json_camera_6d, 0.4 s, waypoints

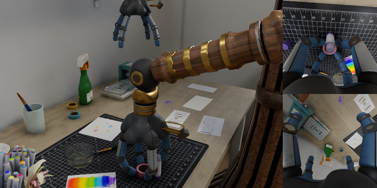R -26 -240 1147, 0 92 38, -52 32 -79, 195, tips 0 -110 179, 109 0 179, 0 109 179, -109 0 179. L 8 212 747, -1 92 38, 29 37 -88, 44, tips 0 31 179, 33 0 179, 0 -33 179, -33 0 179. Camera 1251, 1 -93 -38
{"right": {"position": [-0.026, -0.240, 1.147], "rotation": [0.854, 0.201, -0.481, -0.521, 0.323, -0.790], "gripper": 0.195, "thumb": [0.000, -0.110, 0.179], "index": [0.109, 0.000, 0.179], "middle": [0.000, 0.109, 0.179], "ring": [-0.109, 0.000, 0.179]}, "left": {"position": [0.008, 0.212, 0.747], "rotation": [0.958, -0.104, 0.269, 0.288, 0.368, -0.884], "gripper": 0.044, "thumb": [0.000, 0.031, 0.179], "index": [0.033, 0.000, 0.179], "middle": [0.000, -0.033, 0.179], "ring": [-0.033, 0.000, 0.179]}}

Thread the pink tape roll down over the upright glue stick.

{"right": {"position": [-0.026, -0.240, 1.148], "rotation": [0.854, 0.202, -0.480, -0.521, 0.322, -0.791], "gripper": 0.195, "thumb": [0.000, -0.110, 0.179], "index": [0.109, 0.000, 0.179], "middle": [0.000, 0.109, 0.179], "ring": [-0.109, 0.000, 0.179]}, "left": {"position": [0.008, 0.210, 0.746], "rotation": [0.957, -0.103, 0.270, 0.289, 0.368, -0.884], "gripper": 0.024, "thumb": [0.000, 0.018, 0.173], "index": [0.015, 0.000, 0.171], "middle": [0.000, -0.014, 0.171], "ring": [-0.014, 0.000, 0.171]}}
